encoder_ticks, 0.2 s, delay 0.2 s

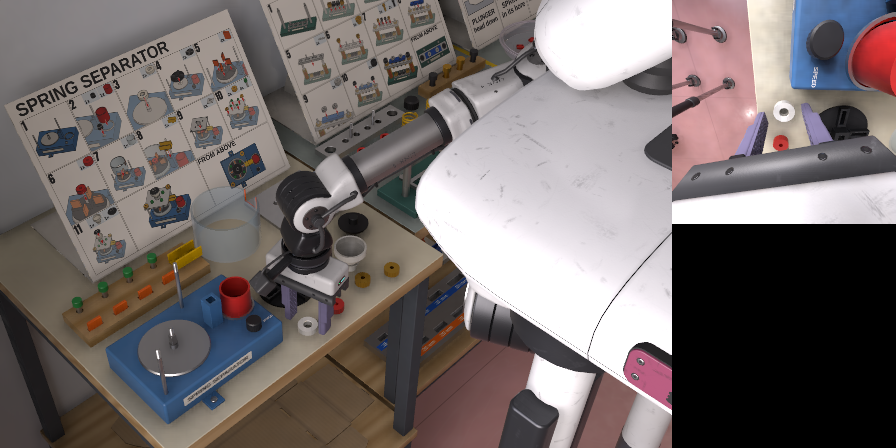R joints 64 99 -108 134 -96 70 -36, 577 -2 25, 0 1 -100, 97 26 0, 48. Torso joints 644. Base. Camera -70 582 989, 53 -53 -67, -70 -71 0
2781,3179,816,3576,956,2845,1642,48,644,0,0,2048

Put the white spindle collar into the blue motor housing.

2776,3170,799,3571,937,2839,1646,48,644,0,0,2048
